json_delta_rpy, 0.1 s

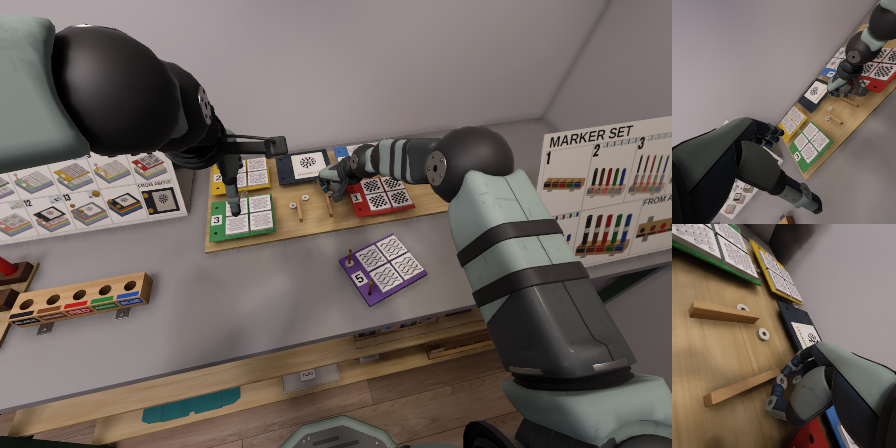R 683 -118 805, 5 3 -100, 86 50 6, 6, tips 14 25 90, 15 51 92, 6 37 55, -8 33 49. L 475 61 1070, 0 0 -100, -100 0 0, 81, tips 13 10 103, 18 -89 104, 3 -89 105, -11 -90 102. Base. Camera 129 -16 1373, 62 -13 -77, -21 -98 0

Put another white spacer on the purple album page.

{"right": {"grip": 0.03}}
